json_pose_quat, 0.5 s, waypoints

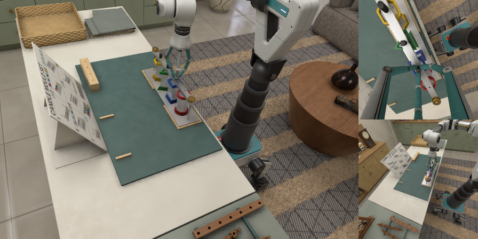R 409 -103 934, 4 4 -100, -54 84 1, 8, tips 0 -9 199, 9 6 198, -9 6 198. Base. Camera 881 711 1664, -37 -58 -73, -89 44 10
{"arm": {"position": [0.409, -0.103, 0.934], "rotation": [0.025, -0.283, 0.959, 0.013], "gripper": 0.008, "thumb": [0.000, -0.009, 0.199], "index": [0.009, 0.006, 0.198], "middle": [-0.009, 0.006, 0.198]}, "base": [0.000, 0.000, 0.000]}

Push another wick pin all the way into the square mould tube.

{"arm": {"position": [0.409, -0.103, 0.932], "gripper": 0.000, "thumb": [0.000, -0.007, 0.198], "index": [0.007, 0.004, 0.197], "middle": [-0.007, 0.004, 0.197]}}
